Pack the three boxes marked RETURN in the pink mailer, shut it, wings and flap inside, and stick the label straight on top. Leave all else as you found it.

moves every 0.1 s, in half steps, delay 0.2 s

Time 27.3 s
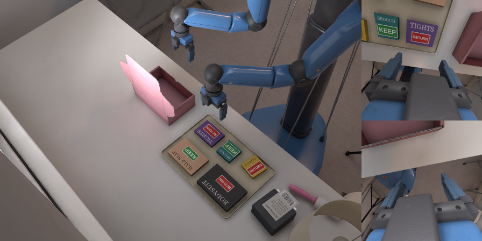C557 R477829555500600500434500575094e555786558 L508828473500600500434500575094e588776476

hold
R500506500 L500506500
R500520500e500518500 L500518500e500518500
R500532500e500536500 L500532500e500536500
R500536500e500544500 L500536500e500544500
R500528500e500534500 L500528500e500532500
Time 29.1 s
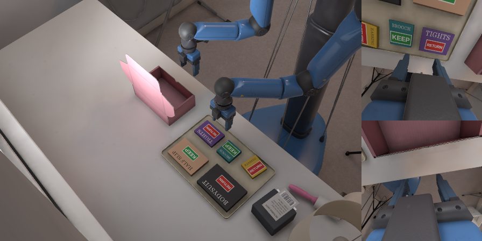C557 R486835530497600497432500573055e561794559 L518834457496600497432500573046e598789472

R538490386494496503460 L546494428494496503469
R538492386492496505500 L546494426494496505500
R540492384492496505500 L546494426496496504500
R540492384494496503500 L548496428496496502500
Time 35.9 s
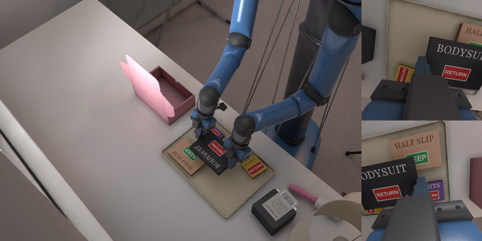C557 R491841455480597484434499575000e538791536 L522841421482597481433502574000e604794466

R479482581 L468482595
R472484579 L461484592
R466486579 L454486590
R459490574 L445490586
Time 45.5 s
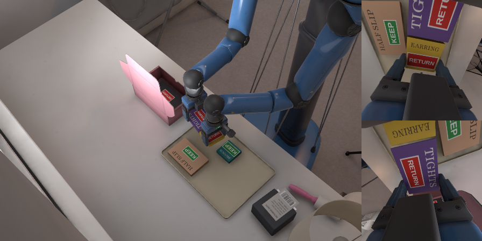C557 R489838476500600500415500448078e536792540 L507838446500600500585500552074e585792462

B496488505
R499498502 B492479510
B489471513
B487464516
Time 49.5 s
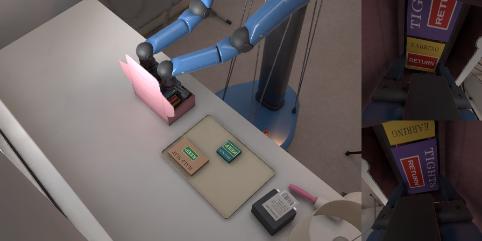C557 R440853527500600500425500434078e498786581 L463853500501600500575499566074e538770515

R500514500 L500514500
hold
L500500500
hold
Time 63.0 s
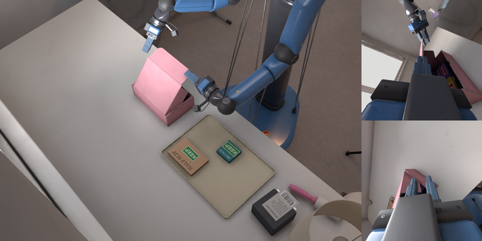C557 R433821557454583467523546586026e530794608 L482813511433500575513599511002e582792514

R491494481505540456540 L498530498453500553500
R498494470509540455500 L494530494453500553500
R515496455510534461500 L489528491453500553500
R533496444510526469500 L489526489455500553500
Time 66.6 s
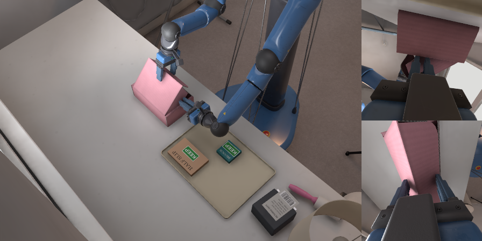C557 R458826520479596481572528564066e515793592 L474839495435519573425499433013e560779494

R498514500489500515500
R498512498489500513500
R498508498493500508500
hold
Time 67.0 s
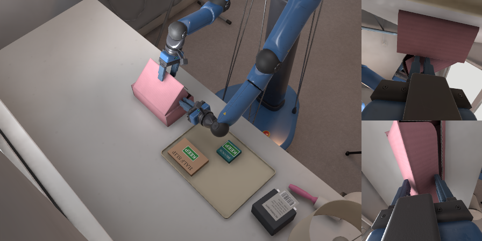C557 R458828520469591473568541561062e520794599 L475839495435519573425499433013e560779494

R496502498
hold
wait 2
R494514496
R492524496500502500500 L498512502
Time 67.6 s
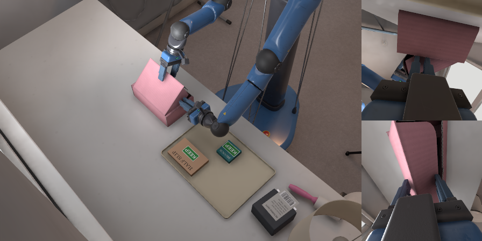C557 R458828520468590472567543560062e521794600 L475839495435519573425499433013e560779494

R494528498498502502500
R498530500496500504500
R500530502496500504500
R502528506498500502505
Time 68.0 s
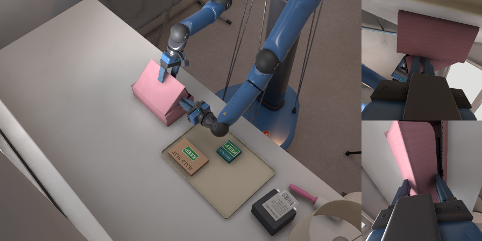C557 R458832520467590471567544559063e522794602 L474839495434519573425499433013e560779493

R507522510506500492500
R511518511515500481511 L500508500
R513514513521502477500 L501492488
R515514513522500475500 L508476471498500496515
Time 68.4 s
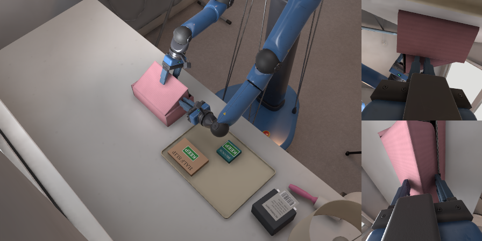C557 R459836521469591472568542560070e522794602 L474839495435519573425499433013e560779493

R513516513521500477500 L531470456500490496500
R511518509519500479500 L559474446504478496500
R510522507517500481500 L582482437508466494500
R508524506513500485500 L594488428511456491500
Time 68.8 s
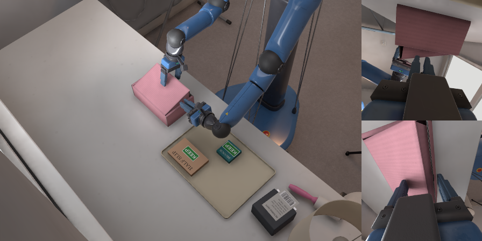C557 R461839523484598486573521565074e517793595 L479835488431521570429501430013e572786498

R504520504509500491500 L600492424517450489500
R500510502504500496500 L599494420523446489500
R496488502 L601494420529444488500
R492460500500500500460 L601494420533444490500
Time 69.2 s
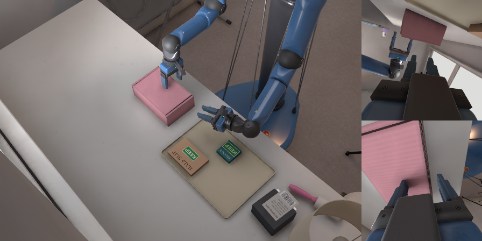C557 R463843524493600494575509566074e515792591 L500832472413521545457514411028e590793512

R474444498498500502460 L603492418538444492500
R450446497496500504460 L603492418538446496500
R442454496496500504500 L603494416540446498500
R446460495496500504464 L605494413540446502500
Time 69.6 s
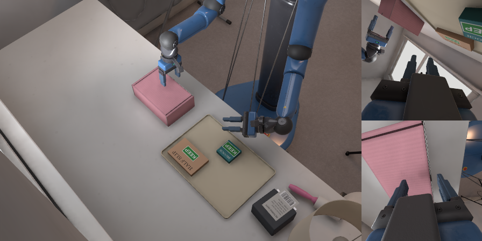C557 R459835524492599493575510566071e511792589 L523830454403521512497539408028e598794522

R464474496 L605494413540446504500
R486490499 L605494415541448508500
R498498500500500502500 L607496415541452512500
L607498411541454514500
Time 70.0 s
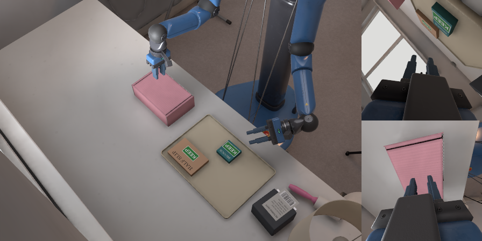C557 R449828523490599491574513566028e507790586 L546829436405521479530565430028e599794525

L603506408543458517500
L596518406547462519500
L590528404551464521500
L584534405554466525500
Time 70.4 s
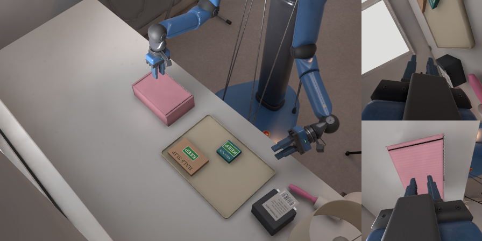C557 R449827523489599491574514566028e507790586 L568830417413521455538586465028e602793515

L573532417548472523500
L558526434537480518500
L536516460525488511500
L513506485510494503500
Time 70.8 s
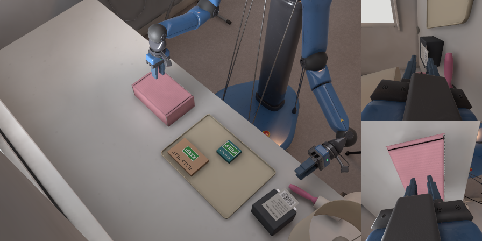C557 R449827523489599491574514566028e507790586 L586837398420524445525597507028e609789497

hold
hold
L496500498
L483506487
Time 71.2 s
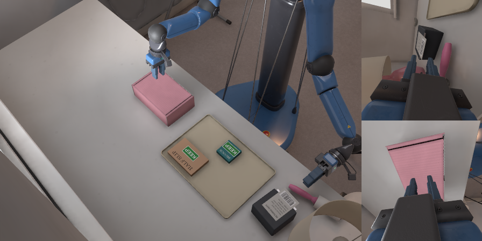C557 R449827523489599491574514566028e507790586 L589838394421526444521597515028e610788495

L468514474
L458518467500502500500
L454516465
L462510472
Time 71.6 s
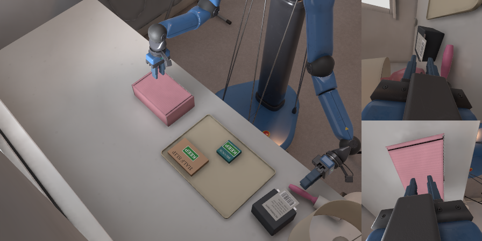C557 R449827523489599491574514566028e507790586 L584840390421526444521597515028e610785488

L471506480
L475502482
L477500483500500500472
L485498491
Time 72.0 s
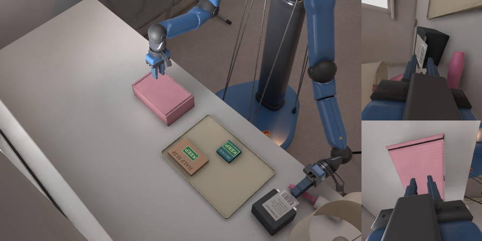C557 R449827523489599491574514566028e507790586 L576842384421526444521597515028e608781480

hold
L500500500
hold
hold
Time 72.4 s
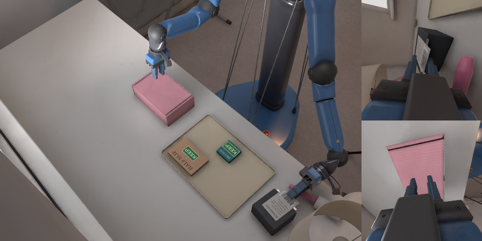C557 R449827523489599491574514566028e507790586 L573842383421526444521597515012e608780479

L500496500
L498476498
L494456498
L488444503496498498500
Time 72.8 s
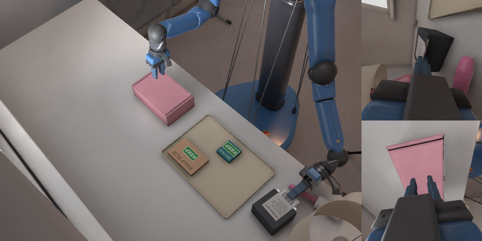C557 R449827523489599491574514566028e507790586 L573841383421526445521597515000e607781481

L481444515492494498500
L462446538482488499500
L440450562476484499500
L425468579480484501500
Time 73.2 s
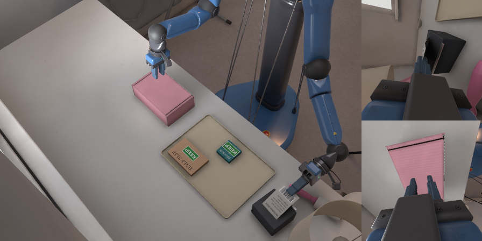C557 R449827523489599491574514566028e507790586 L570830384423524441522597511000e603789497

L417488587488488505500
L415498587496492506500
L415500587498494504500
L415502587500496504500
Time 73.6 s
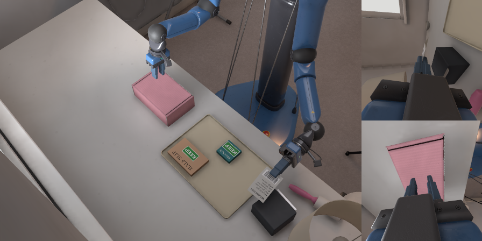C557 R449827523489599491574514566028e507790586 L553824401430516431521598502000e598794521

L413502589502500504500
L413500589502504504500
L413498589502504504500
L413500587504506504500
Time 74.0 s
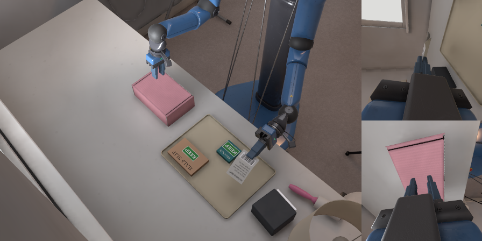C557 R449827523489599491574514566028e507790586 L534824421431515429518598503000e602794535

L413500587504508502500
L413498587504508502500
L413500589504508502500
L411500590504508502500
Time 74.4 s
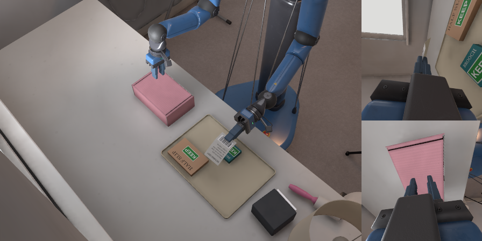C557 R449827523489599491574514566028e507790586 L514824440428516433516599505000e608793537

L411500588506506500500
L411500588506506500500
L411500590506506500500
L413500589506502500500
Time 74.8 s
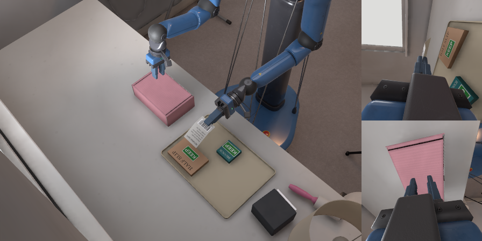C557 R449827523489599491574514566028e507790586 L495824459425518436516598509000e607794531

L413502587506500498500
L415500585506498496500
L417500583506496496500
L430500570506496496500
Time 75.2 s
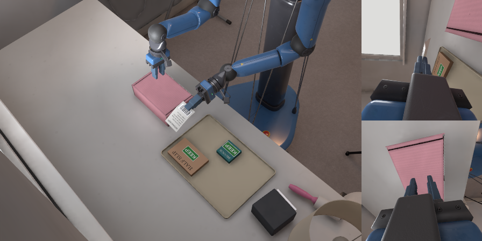C557 R449827523489599491574514566028e507790586 L475825479425521437517598513000e595794526

L449498553506498496500
L474498530
L493498508
L500500500500500500500
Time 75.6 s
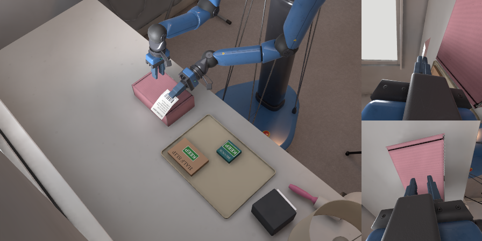C557 R449828523489599491574514566028e507790586 L462824493427526436519597517000e582793527

L500500498
hold
hold
B496494500
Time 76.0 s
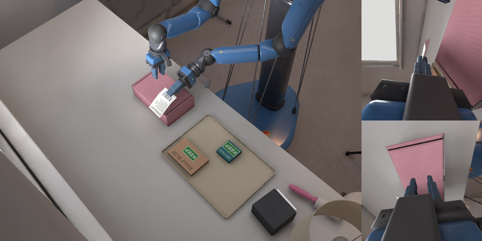C557 R449827523489599491574514566028e507790586 L461825493427526436519597517000e582793527

B490485500
B484476500
B480470500
B478466499
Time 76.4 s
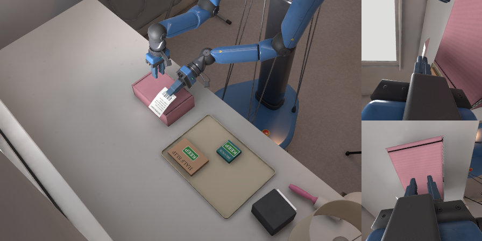C557 R448828527489599491574514566028e506790592 L461825496427526436519597518000e581793534

B479468499
B483473500
B489482500
B495492500
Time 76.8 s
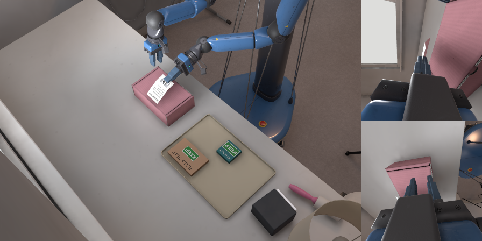C557 R445827546490599490574514565028e503790609 L457824516427525436519597516000e578793550

hold
hold
hold
hold
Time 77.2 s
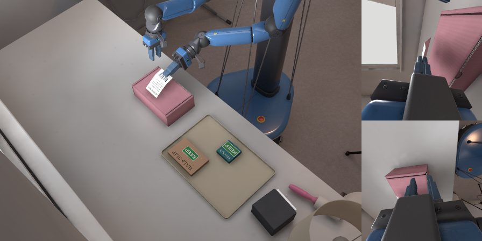C557 R444827549489599491574514565028e503790611 L457825519427526436519597517000e578793553

hold
L500498504
hold
hold
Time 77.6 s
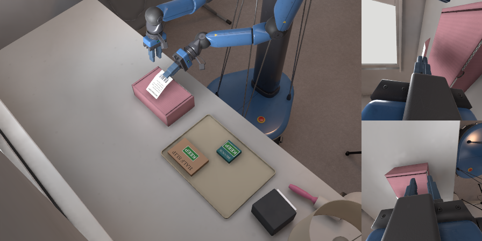C557 R444827549489599491574514565028e503790611 L457824518427526436519597517000e578793553

hold
R502500470502500498500 L504520498
R504498440504500496500 L506538500500498500500
R505498422506500494500 L506540504
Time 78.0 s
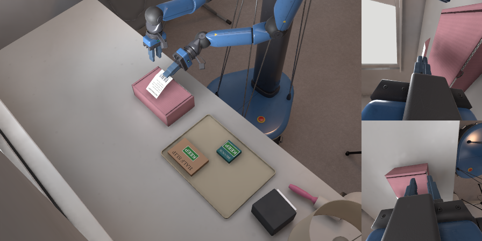C557 R445828548490599491574514565028e502789609 L457825518427526436519597517000e578793553

R505498414506500494500 L506536506
R506498409506500494500 L508532505
R506498411506500494500 L508528505
R507498413504500494500 L508526505
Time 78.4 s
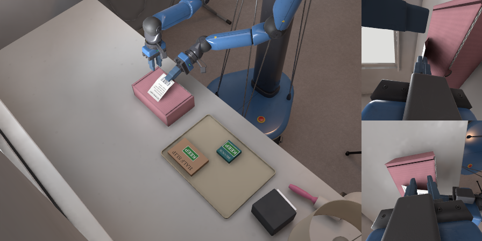C557 R445827530494600495575507566028e495782594 L458834519428526436519597517000e576793553

R507502417504500494500 L506524506
R504520442504500494500
R504538468
R503550488 L500500500
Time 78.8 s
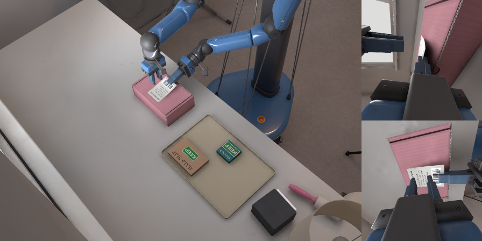C557 R447828512499600500575501566028e489771579 L460839520428526436519597517000e576792553

R502546498 L500500500500500500510
R502528502 L500500500500500500509
hold
hold
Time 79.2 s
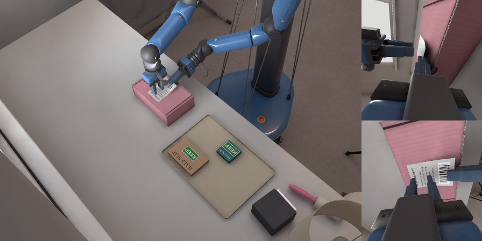C557 R448838509500600500575500566028e489769577 L460839520428526436519597517000e576792553

R500502500 L502498504
R500510502 L515496513
R500518502 L530488524
R500522500 L540474532
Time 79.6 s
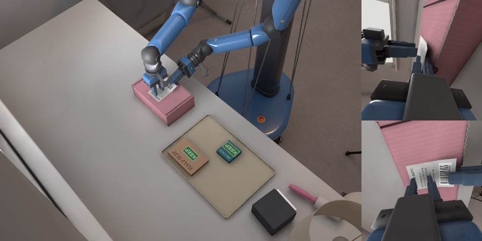C557 R448839509500600500575500566028e489769577 L460839521428526436519597517009e577793553

R500520500 L546462529
R500512500 L557462506
R502508502 L563470482500500500540
R511496509500500502500 L560478468500500500540
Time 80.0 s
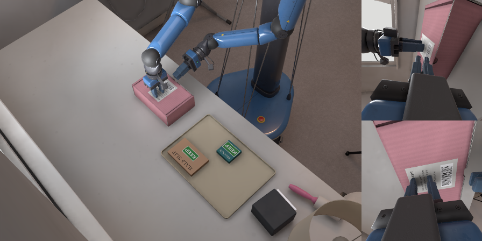C557 R448842509500600500575500566028e488768576 L470833527428526436519597517009e590794553

R523484519498500502500 L552482469500500500540
R534484530496500502500 L531488482498500500533
R541496540496500502500
R530514528 L500498502
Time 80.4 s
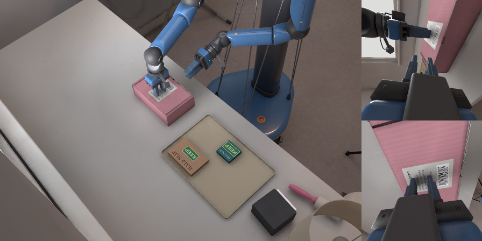C557 R451841512498600498575502566028e493776583 L482828521428527436520596518038e602794551

R513524511
R502518500
R500502498
R498480500500500502500
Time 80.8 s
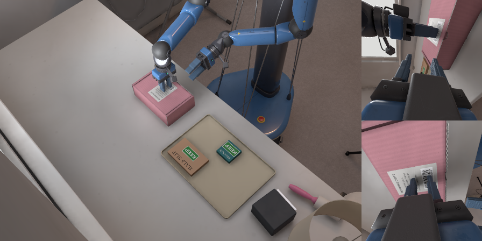C557 R456843517497600497575504566028e497779588 L483828521428526436520597517050e602794551

R494450502498500502532
R481428513494500506500
R465422524491500511500
R462428526489500513500
